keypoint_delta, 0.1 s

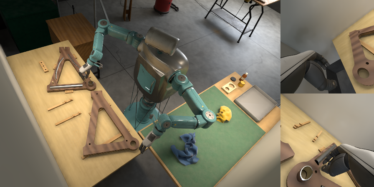R -245 1180 998, 1 100 -2, -89 0 -45, 0, tips 16 40 124, 21 58 125, 4 48 124. L 213 1101 436, 0 100 0, 62 0 78, 48, tips 15 -15 124, 21 -78 125, 4 -79 125. Base. Camera 1275, 13 79 60, 99 -16 0

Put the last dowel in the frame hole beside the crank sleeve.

R497502499505499503497500499t502508497i499491497m500500500 L497501499503499504497500497t500500500i500500500m500500500 B497501500
